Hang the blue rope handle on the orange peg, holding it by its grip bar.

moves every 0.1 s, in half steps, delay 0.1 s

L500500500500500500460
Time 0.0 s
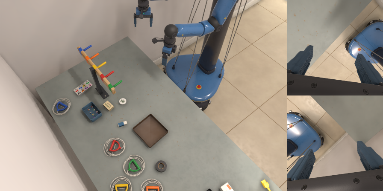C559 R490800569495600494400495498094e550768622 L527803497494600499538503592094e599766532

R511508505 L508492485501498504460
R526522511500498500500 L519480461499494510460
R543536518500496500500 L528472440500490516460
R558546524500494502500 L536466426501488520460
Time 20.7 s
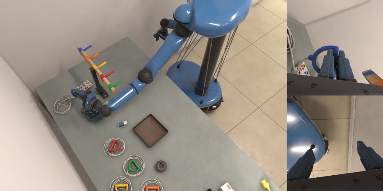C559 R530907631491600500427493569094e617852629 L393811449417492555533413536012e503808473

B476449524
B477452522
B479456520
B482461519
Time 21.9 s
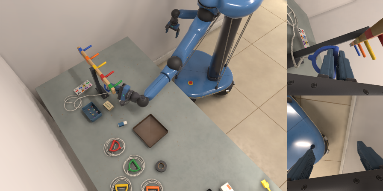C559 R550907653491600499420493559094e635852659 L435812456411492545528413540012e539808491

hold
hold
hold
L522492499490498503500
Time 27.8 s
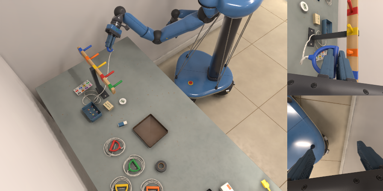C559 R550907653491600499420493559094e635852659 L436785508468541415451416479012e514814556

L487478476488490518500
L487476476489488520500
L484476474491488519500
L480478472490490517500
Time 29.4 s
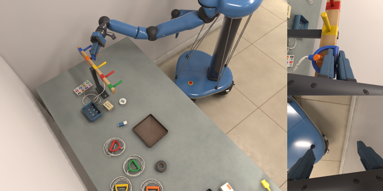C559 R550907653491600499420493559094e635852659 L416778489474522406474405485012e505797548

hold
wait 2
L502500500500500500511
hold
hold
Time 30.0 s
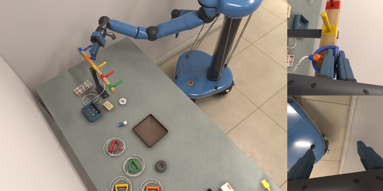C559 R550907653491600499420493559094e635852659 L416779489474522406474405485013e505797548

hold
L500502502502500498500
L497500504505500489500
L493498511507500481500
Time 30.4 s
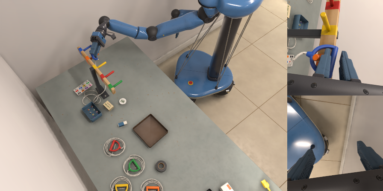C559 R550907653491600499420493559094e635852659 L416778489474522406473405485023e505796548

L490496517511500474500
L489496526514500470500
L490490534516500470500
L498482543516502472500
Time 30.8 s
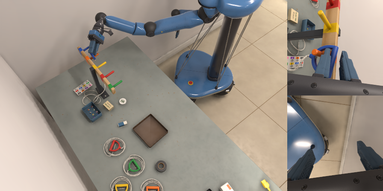C559 R550907653491600499420494559094e635852659 L414778493480536409454414477023e501781549

L514470561510502483500
L526462575
L539460578499500504500
L548462572495498509500
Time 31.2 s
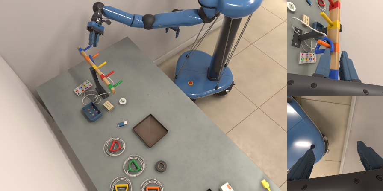C559 R550907653491600499420493559094e635852659 L418771507483543411445421473023e501780557

L546468558495498511500
L536474544495498509500
L519486522
L507496505
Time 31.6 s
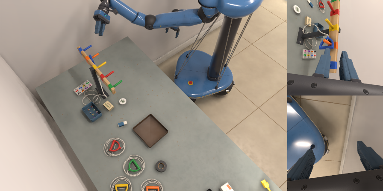C559 R550907653491600499420493559094e635852659 L426764520481538410451417475023e503787564

hold
hold
hold
hold
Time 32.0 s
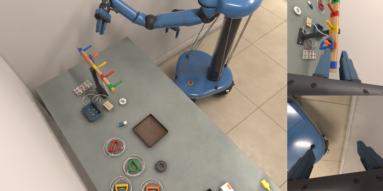C559 R550907653491600499420493559094e635852659 L426764519481538410451417475023e503787564

hold
hold
hold
hold
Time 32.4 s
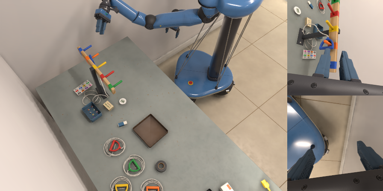C559 R550907653491600499420493559094e635852659 L426764519481538409451417475023e503787564

hold
hold
hold
hold
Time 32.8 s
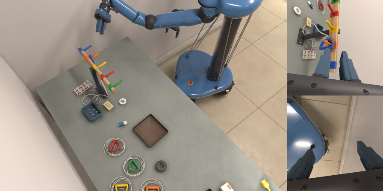C559 R550907653491600499420494559094e635852659 L426764519481538409451417475023e503787564

hold
hold
hold
hold
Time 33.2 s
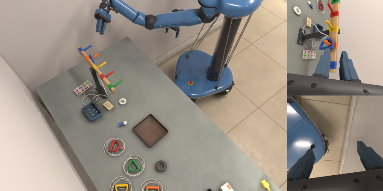C559 R550907653491600499420494559094e635852659 L426764519481538409451417475023e503787564

hold
hold
hold
hold
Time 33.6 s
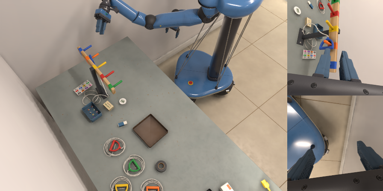C559 R550907653491600499420493559094e635852659 L426764519481538409451417475023e503787564

done
